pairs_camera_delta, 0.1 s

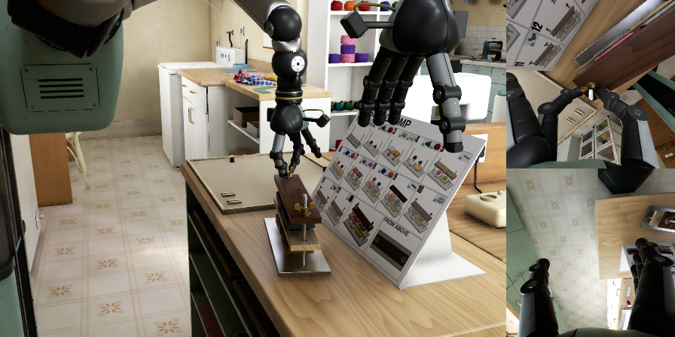R 192 -53 598, 0 96 28, -30 -27 91, 126, tips 0 -75 145, 23 74 147, 0 74 147, -23 74 147. L 78 -3 1125, 0 96 29, -59 23 -78, 20, tips 0 20 145, 23 -103 129, 0 -18 147, -23 -102 129. Base. Camera 461, 0 -96 -28

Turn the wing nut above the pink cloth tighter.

R: position x=+0 y=+0 z=+0 thumb thumb_x=+0 thumb_y=+0 thumb_z=+0 index index_x=+0 index_y=+0 index_z=+0 middle middle_x=+0 middle_y=+0 middle_z=+0 ring ring_x=+0 ring_y=+0 ring_z=+0 | L: position x=-1 y=+0 z=+0 rotation rx=-0.5 ry=-3.9 rz=-1.1 grip=-16 thumb thumb_x=+0 thumb_y=-8 thumb_z=-5 index index_x=+0 index_y=+0 index_z=+0 middle middle_x=+0 middle_y=+11 middle_z=-6 ring ring_x=+0 ring_y=-1 ring_z=+0 | base forward=+0 left=+0 turn_left=+0.0
